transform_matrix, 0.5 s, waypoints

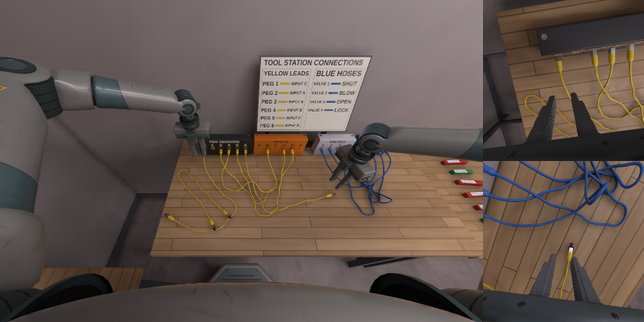R 490 -398 89, -1 0 -100, -96 -27 1, 29. L 625 188 119, 0 0 -100, 0 -100 0, 30. Base. Head 0 52. Camera 131 -1 701, 61 0 -79, 0 -100 0
right matrix: 0.271 -0.963 -0.006 0.490 -0.963 -0.271 -0.001 -0.398 -0.001 0.006 -1.000 0.089; gripper: 0.029
left matrix: 1.000 0.000 -0.002 0.625 0.000 -1.000 0.000 0.188 -0.002 0.000 -1.000 0.119; gripper: 0.030
base: 0.000 0.000 0.000
head: -0.001 0.908

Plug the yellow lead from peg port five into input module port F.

right matrix: 0.278 -0.961 0.001 0.469 -0.961 -0.278 0.004 -0.390 -0.003 -0.002 -1.000 0.029
left matrix: 1.000 -0.001 -0.016 0.624 -0.001 -1.000 0.001 0.188 -0.016 -0.001 -1.000 0.119
